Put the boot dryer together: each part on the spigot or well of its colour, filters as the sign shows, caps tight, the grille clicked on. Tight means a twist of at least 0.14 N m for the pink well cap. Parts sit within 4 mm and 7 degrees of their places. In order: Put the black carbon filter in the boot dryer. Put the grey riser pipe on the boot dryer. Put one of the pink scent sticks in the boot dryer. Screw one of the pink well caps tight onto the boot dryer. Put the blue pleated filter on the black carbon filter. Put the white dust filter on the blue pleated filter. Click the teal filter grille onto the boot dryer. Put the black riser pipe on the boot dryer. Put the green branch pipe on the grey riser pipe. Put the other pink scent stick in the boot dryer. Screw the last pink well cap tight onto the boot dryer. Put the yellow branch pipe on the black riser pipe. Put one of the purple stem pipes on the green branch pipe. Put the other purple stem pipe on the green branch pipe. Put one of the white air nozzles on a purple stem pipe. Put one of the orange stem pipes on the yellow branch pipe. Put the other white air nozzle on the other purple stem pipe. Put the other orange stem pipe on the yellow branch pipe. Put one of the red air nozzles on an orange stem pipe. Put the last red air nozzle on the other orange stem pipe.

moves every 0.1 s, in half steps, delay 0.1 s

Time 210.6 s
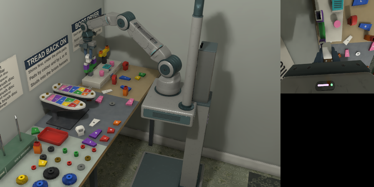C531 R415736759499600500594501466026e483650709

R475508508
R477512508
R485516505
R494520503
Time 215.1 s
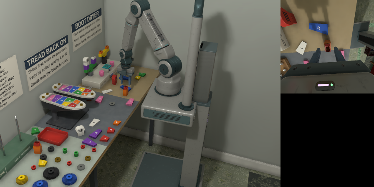C531 R483769728500600500594500466046e503628705

hold
hold
R499516494500502500491
R498532488
R498550490
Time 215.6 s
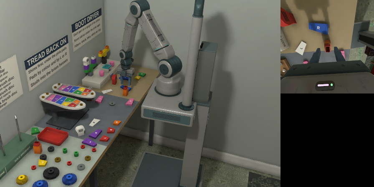C531 R483772727500600500594500465037e502629706

R499554496
R502550500
R500540500
R498522500
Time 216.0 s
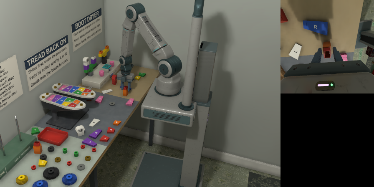C531 R483782726500600500594500465037e497637711

hold
R500500500
R502500500500502500463
hold
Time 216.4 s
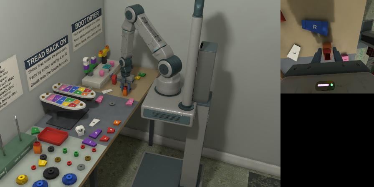C531 R482784726500600500594500465037e495639712

hold
hold
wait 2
R500480500
R498458502
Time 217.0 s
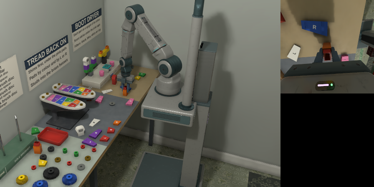C531 R483784726500600500593500464026e495639713

R498446513500498500500
R497446529
R493448556500498500500e541472501
R493448576500496500500e543480513
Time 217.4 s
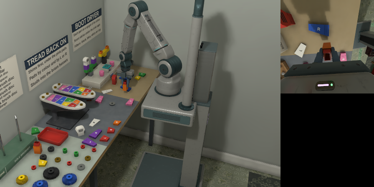C531 R482773730500600500594500465026e500632708

R492448587e537486516
R491446589500496500500
R489446589500496500500
R491448589500496500500
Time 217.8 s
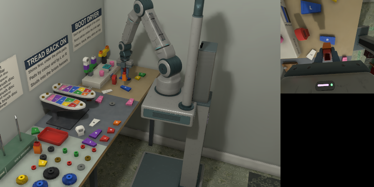C531 R480762748500600500595500468026e508629711

R490448585500496500500
R491450579500496500500
R493460564
R496472545
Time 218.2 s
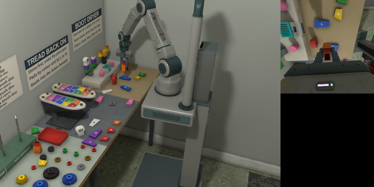C531 R479752765500600500595500470026e512629714

R498484523
R499492508
hold
hold
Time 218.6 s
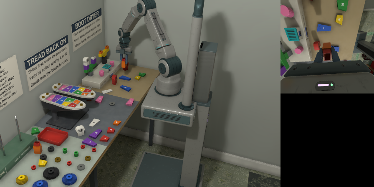C531 R478749769500600500595500470026e513630716

B501500500
B508500497
B520500493
R496502501 B536500486
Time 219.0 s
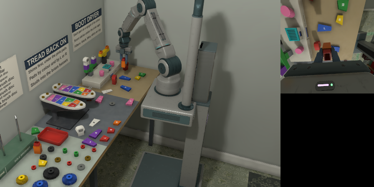C531 R477749770500600500595500470026e512630716

B549499481
B558499477
R500500502 B563499476
B564499478
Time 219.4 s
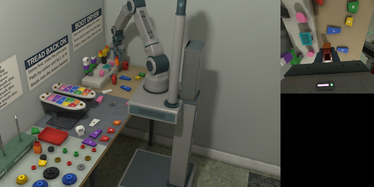C531 R463749780500600500594500465026e498630724

B561499478
B553499480
B542499484
R502500498 B528499490
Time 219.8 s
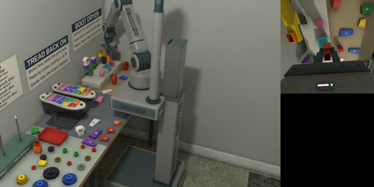C531 R448749793500600500591499459026e478630735

B513500496
R502498498
hold
hold
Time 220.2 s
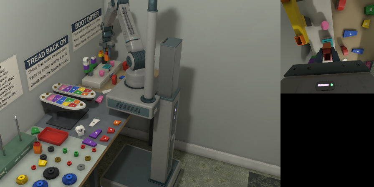C531 R445749796500600500591500458026e472630739

hold
hold
hold
R499490520
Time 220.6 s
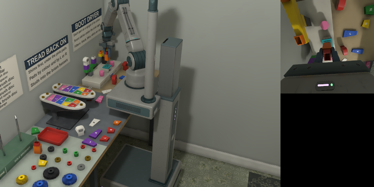C531 R445749796500600500591500458026e472630739

R500480545500498500500
R500466573500496500500
R501460589500496500500
R501452599500494500500
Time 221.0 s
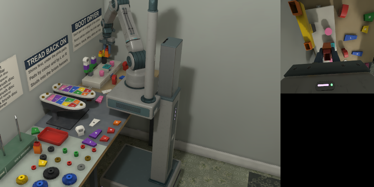C531 R445744806500600500592500460026e473632741

R501450601500494500500
R501448601502494502500
R500452597502496502500
R500466583502496500500
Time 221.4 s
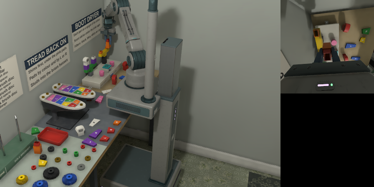C531 R445734827500600500593500464026e474639750

R501486567500496500500
R500510538
R500524514
R498524500
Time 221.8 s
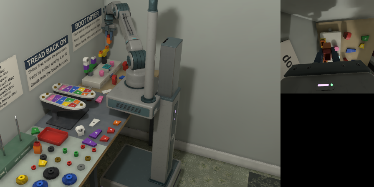C531 R445732838500600499594500465026e473650758

R500518498
R500510500
R500506500
hold
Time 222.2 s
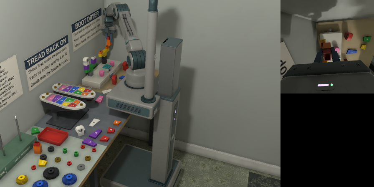C531 R445736838500600500594500465026e473651759

hold
hold
R490504504
R483508507502500500500
R477512510
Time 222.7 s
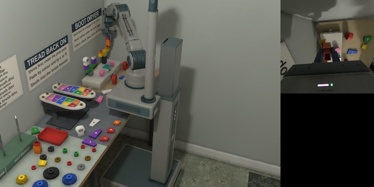C531 R444736838500600500594500465026e473652759

R479514510
R487518506
R494522501
R500522498500502502500
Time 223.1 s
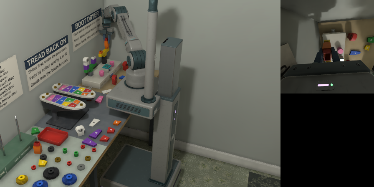C531 R441740840500600501594500466026e470656761

R502522498
R502520498
R500514500
hold
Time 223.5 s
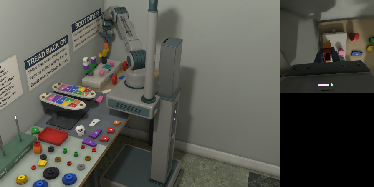C531 R441744840499600501594501465026e470657761

R500504500
hold
hold
R500504498500500500514
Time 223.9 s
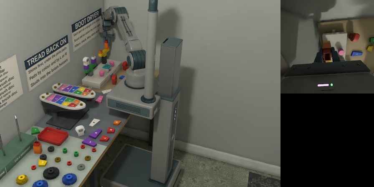C531 R441744840499600501594501465026e470657761

hold
hold
hold
R500494500
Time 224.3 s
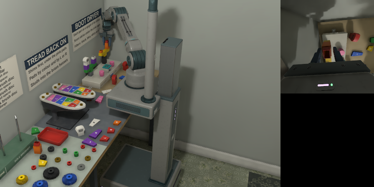C531 R441745840499600500594501465040e470657761

R500474500
R500448500
R499416494500494500500
R499398482498488498506
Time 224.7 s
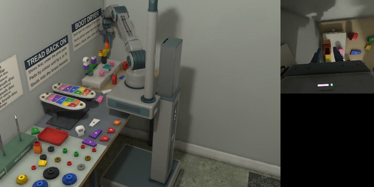C531 R441738840499600501594501465040e470655760

R495398456496482499500
R492410430492476501500
R488426407492472501500e520420442
R488440395492472499500
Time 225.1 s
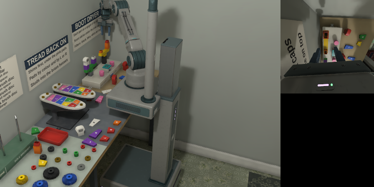C531 R439718829499600497598500478046e472644753

R487456387491472497500
R484464383491472497500
R486472383491470497500
R488476382489470498500
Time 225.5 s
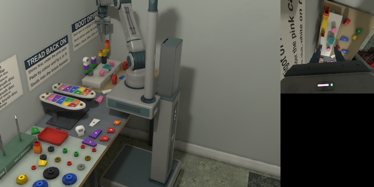C531 R436709807501600492600498498046e476628739

R488482380489468498500
R485484379491468497500
R485488379491468495500
R487488378491468495500
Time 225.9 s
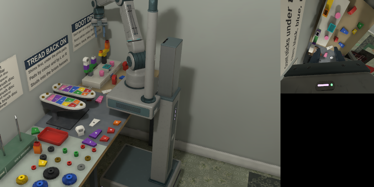C531 R434706782505599487598497520046e479619725

R488492380491468495500
R490492380491466495500
R488496380491466493500
R488496380491466493500
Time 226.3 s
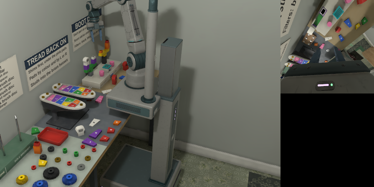C531 R431704758512598484590496543046e481613712

R488498380491466493500
R490498380493466493500
R490502382493466493500
R490504382492466491500
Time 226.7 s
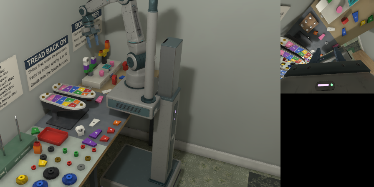C531 R429704733521596483577494563046e483610702

R488504382492464491500
R488504384494464491500
R488506384494464491500
R490510384496466490500
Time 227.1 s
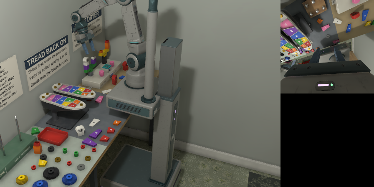C531 R426705709531594485558493581046e483609696

R488512384496466490500e475504496
R488512384496466490500
R489514386496466490500
R489516386497466492500
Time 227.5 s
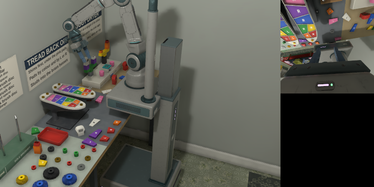C531 R424707686541591492536492593046e478610694

R489518386497466492500
R489522388498466490500
R487526389498466490500
R487528389500466490500
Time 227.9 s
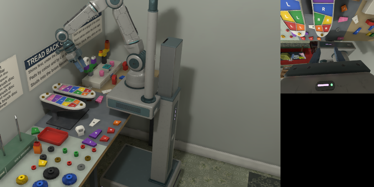C531 R422711663547588502512491599046e465614692

R487532391501468492500
R488536393501468492500
R486542395501468492500e412562448
R488546396501468492500e417570439
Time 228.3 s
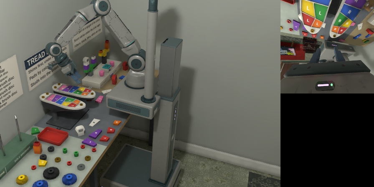C531 R419718640551585515488490599046e447623685

R487556401503470491500e423576430
R488562407503470493500e433580418
R489572413503470493500e443584414
R490580419503472493500e451590413
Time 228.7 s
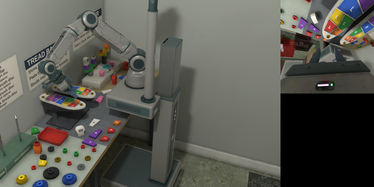C531 R416730620551581528466489593046e431638670

R490590431503472493500e459594416
R490598443503472495500e468594422
R493606459503474495500
R495608472503476495500
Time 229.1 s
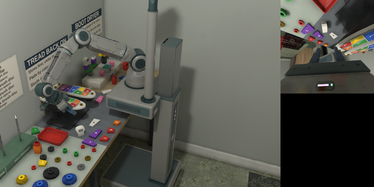C531 R414748607548578540447489584046e423657653

R497598484504478497500
R497582494502482498500
R500560498
R498542502500498500500
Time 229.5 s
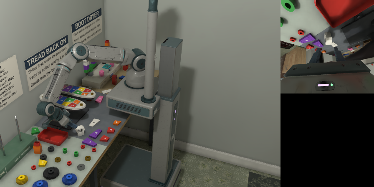C531 R413767604544576548436489576046e420674642

R500524500
R500512500
R500504500
hold
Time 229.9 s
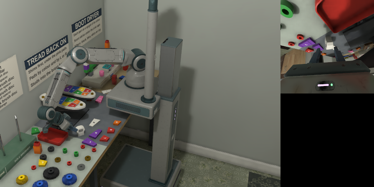C531 R413772604544575549436489576046e420678640

hold
R495508509500510500500
R491520518500518500500
R496528523500518500500
R506532521500512500500
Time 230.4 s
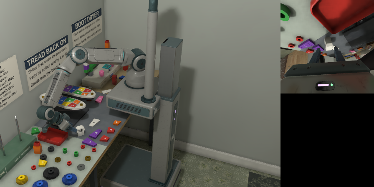C531 R412774605547576546440488579046e418679642

R516532520
R520534521e493508515
R521532519e492510514
R519528517
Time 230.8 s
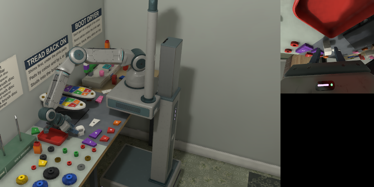C531 R415780610549576544445488582046e417681645

R512516510
hold
hold
R500500500500500500460
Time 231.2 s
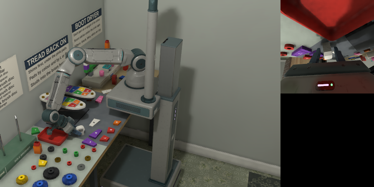C531 R417784612549576543445488582046e416682647

R500500500500500500460
R500500500500500500469
hold
hold
hold
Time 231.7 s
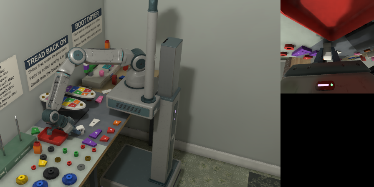C531 R417784612549576543445488583027e416682647

R502476500
R502450500
R504422489
R508408478
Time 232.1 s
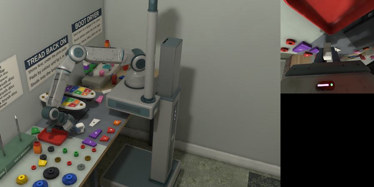C531 R418778612549576543445488582027e416678647

R509396468
R511392470
R511394482500506500500e519442515
R512398498500514498500
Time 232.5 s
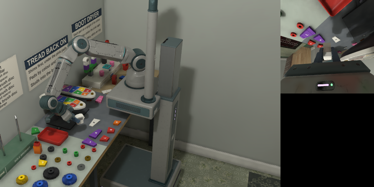C531 R419757606549576543445488583027e421666647

R516408532500524498500
R521420561498532498500
R525436585498536498500
R524450595498538498500
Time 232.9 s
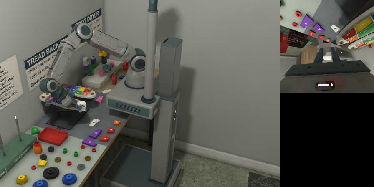C531 R423739613556576533461490591027e424651658

R523464601500538498500
R522470604500538498500
R520476606498540498500e547444595
R518480604498542500500e554450590
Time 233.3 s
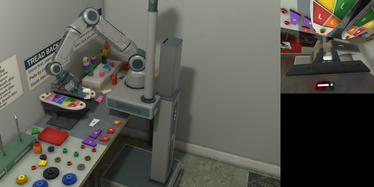C531 R428732634563576516486491599027e432636678

R516484605498542500500
R514486605498542500500
R512488607498542498500
R510490608498544498500
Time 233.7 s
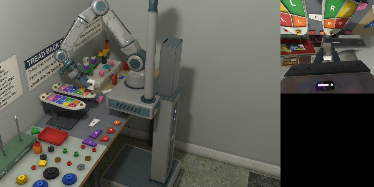C531 R431729655564577495517493598027e445626695

R510492608500544500500
R508492606500544502500
R506492607498544500500
R504494607498546500500
